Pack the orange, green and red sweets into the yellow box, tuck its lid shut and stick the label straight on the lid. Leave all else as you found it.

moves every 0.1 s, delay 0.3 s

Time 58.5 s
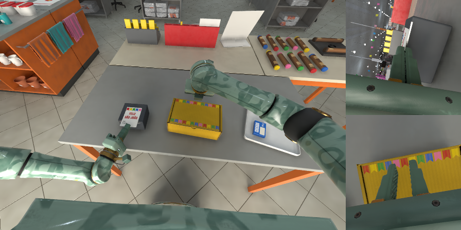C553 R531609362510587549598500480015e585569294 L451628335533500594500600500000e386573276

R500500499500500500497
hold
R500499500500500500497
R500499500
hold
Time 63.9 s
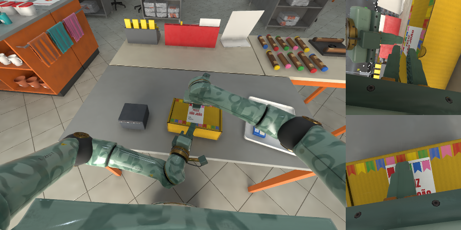C553 R531623362511586549598500479000e583574291 L524620328542511590498599489012e433590289

R499512497 L448491514492500502500e450469503
R500504499 L448494514490500502500e452466499
L452496514490499502500e456466496
R500502499 L459496512492499502500e464469495
R500495498 L476498507495500501500e479481496
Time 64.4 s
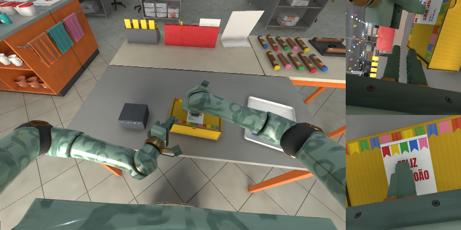C553 R530625354510586550598500479000e585577289 L499611333542521588495598479012e411579292

R499488494 L491499502
R497487483
R494496471 L501499500
R495508476
R498515489
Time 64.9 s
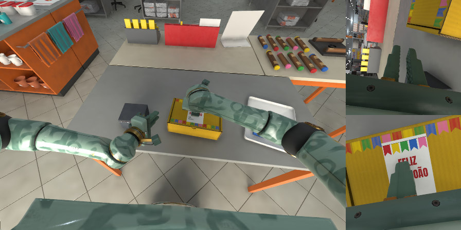C553 R529623353510586549598500479000e586577289 L485610336541530586494595469012e396566290

R500512498
hold
hold
R500501499
R500494501
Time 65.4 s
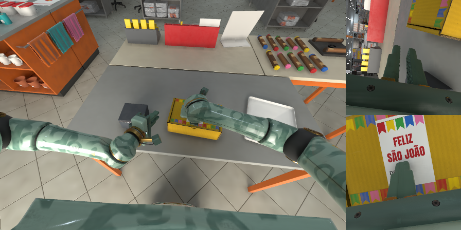C553 R528626345511586549598500479000e587580286 L485610337541530586494595470012e396567291

R501487506
R504487520
R507494533
R509498539
R508499537
R506506525
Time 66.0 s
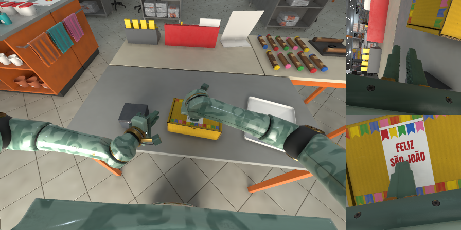C553 R528623346510586549598500480000e586578288 L485610337541530586494595470012e396567291

R503513513
R501512503
hold
R500503499
hold
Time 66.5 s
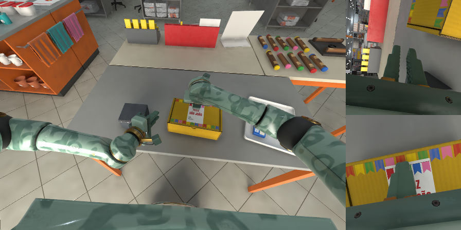C553 R532625363511587549598500479000e583575292 L485610336541530586494595470012e396567291

hold
R501488499 L500494500500500500538
R503474497499500500540 L500489500
R508467492500500500540 L500491500
R515471484500500500540
R524478476500500500517 L500499499
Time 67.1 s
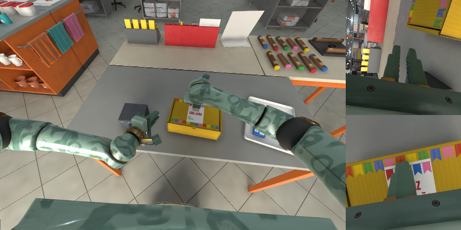C553 R532624363510586549598500479000e583574292 L485609336541530586494595470020e395566291

R531485469
R535490465
R536490464
R536490463
R535490464
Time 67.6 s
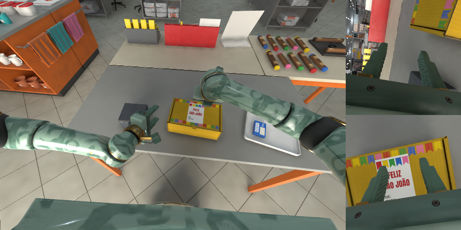C553 R541611354510586549598500480051e596571288 L485607336541530586494595470050e395565291

R533491467
R527493471
R516495482
hold
R501500499
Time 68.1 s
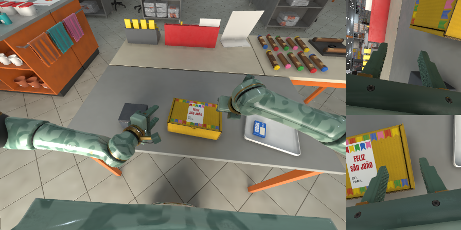C553 R559606336510586550598500480051e616566274 L485607336541530586494595470050e395565291

hold
hold
hold
hold
hold
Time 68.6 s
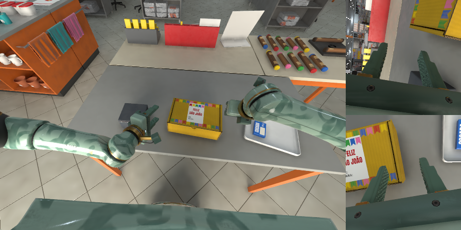C553 R563604331510586549598500480051e620564270 L485607336541530586494595470050e395565291

hold
hold
hold
hold
hold
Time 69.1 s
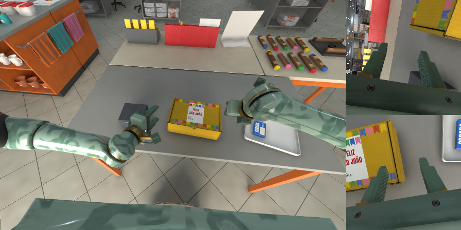C553 R563604331510587549598500480051e620564270 L485607336541530586494595470050e395565291

hold
